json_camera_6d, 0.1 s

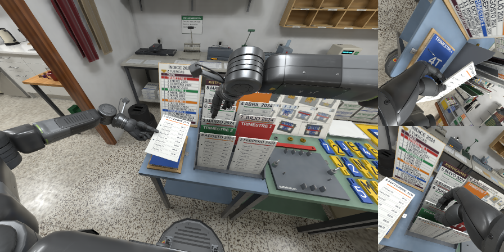R 93 -49 467, -15 68 71, 25 -67 70, 14, tips 15 32 124, 23 61 126, 7 61 125, -10 40 66, -22 40 59. L -153 27 595, 96 19 -22, -10 -50 -86, 0, tips 15 -40 125, 24 -55 125, 6 -54 126, -10 -42 56, -22 -42 51. Base. Head 8 45. Camera 600, 0 -70 -71
{"right": {"position": [0.093, -0.049, 0.467], "rotation": [-0.955, -0.287, 0.072, 0.254, -0.672, 0.695], "gripper": 0.014, "thumb": [0.015, 0.032, 0.124], "index": [0.023, 0.061, 0.126], "middle": [0.007, 0.061, 0.125], "ring": [-0.010, 0.040, 0.066], "little": [-0.022, 0.040, 0.059]}, "left": {"position": [-0.153, 0.027, 0.595], "rotation": [0.274, -0.845, 0.460, -0.097, -0.500, -0.860], "gripper": 0.000, "thumb": [0.015, -0.040, 0.125], "index": [0.024, -0.055, 0.125], "middle": [0.006, -0.054, 0.126], "ring": [-0.010, -0.042, 0.056], "little": [-0.022, -0.042, 0.051]}, "base": [0.000, 0.000, 0.000], "head": [0.141, 0.786]}

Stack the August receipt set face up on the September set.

{"right": {"position": [0.106, -0.031, 0.472], "rotation": [-0.974, -0.212, 0.077, 0.216, -0.776, 0.592], "gripper": 0.014, "thumb": [0.015, 0.032, 0.124], "index": [0.023, 0.061, 0.126], "middle": [0.007, 0.061, 0.125], "ring": [-0.010, 0.040, 0.065], "little": [-0.021, 0.039, 0.059]}, "left": {"position": [-0.164, 0.040, 0.620], "rotation": [0.199, -0.774, 0.601, -0.084, -0.625, -0.776], "gripper": 0.000, "thumb": [0.016, -0.060, 0.117], "index": [0.022, -0.047, 0.122], "middle": [0.005, -0.043, 0.121], "ring": [-0.010, -0.041, 0.057], "little": [-0.022, -0.042, 0.051]}, "base": [0.000, 0.000, 0.000], "head": [0.140, 0.786]}
